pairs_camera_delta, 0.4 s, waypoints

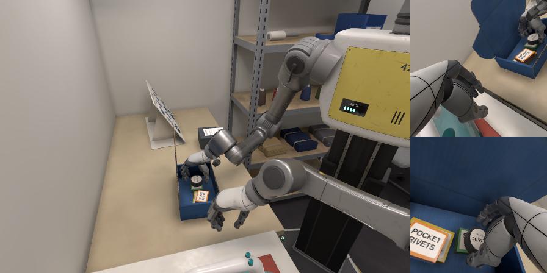R -40 184 965, 0 86 51, -96 -14 24, 70, tips 12 8 134, 25 94 136, 7 94 135, -11 94 132. L 67 237 633, 1 86 52, 96 13 -24, 27, tips 15 -29 134, 24 -72 136, 7 -73 135, -12 -73 131. Base. Camera 700, 0 -86 -51

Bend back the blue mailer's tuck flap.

R: position x=+1 y=-82 z=-13 rotation rx=+0.4 ry=+0.9 rz=+0.4 grip=+1 thumb thumb_x=+0 thumb_y=+0 thumb_z=+0 index index_x=+0 index_y=-1 index_z=+0 middle middle_x=+0 middle_y=+0 middle_z=+0 ring ring_x=+0 ring_y=+0 ring_z=+0 | L: position x=+0 y=+0 z=+0 grip=+1 thumb thumb_x=+0 thumb_y=+0 thumb_z=+0 index index_x=+0 index_y=+1 index_z=-1 middle middle_x=+0 middle_y=+0 middle_z=+0 ring ring_x=+0 ring_y=+0 ring_z=+0 | base forward=+0 left=+0 turn_left=+0.0
